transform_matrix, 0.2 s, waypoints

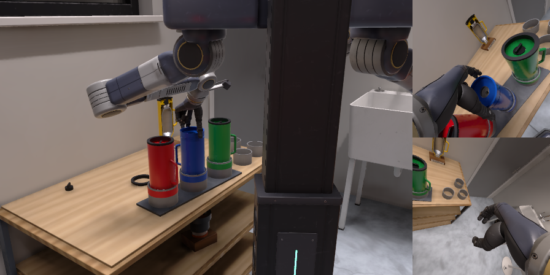R 476 -184 361, 0 0 -100, 96 28 0, 43, tips 15 17 124, 24 76 125, 6 76 125, -10 40 66, -22 39 59. L 415 265 232, 1 0 -100, -85 -53 -1, 96, tips 15 12 123, 24 -105 124, 6 -106 125, -10 -40 66, -21 -39 59. Base. Camera -827 140 615, 95 6 -31, 6 -100 -1
right matrix: -0.277 0.961 -0.001 0.476 0.961 0.277 -0.003 -0.184 -0.002 -0.002 -1.000 0.361; gripper: 0.043; thumb: 0.015 0.017 0.124; index: 0.024 0.076 0.125; middle: 0.006 0.076 0.125; ring: -0.010 0.040 0.066; little: -0.022 0.039 0.059
left matrix: 0.527 -0.850 0.005 0.415 -0.850 -0.527 0.005 0.265 -0.001 -0.007 -1.000 0.232; gripper: 0.096; thumb: 0.015 0.012 0.123; index: 0.024 -0.105 0.124; middle: 0.006 -0.106 0.125; ring: -0.010 -0.040 0.066; little: -0.021 -0.039 0.059
base: 0.000 0.000 0.000

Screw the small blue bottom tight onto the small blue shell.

right matrix: -0.277 0.961 -0.001 0.476 0.961 0.277 -0.003 -0.185 -0.003 -0.001 -1.000 0.360; gripper: 0.044; thumb: 0.015 0.018 0.124; middle: 0.006 0.075 0.125; ring: -0.010 0.040 0.065; little: -0.021 0.039 0.060
left matrix: 0.593 -0.805 -0.003 0.414 -0.805 -0.593 0.013 0.266 -0.013 -0.005 -1.000 0.232; thumb: 0.016 0.012 0.123; ring: -0.010 -0.040 0.065
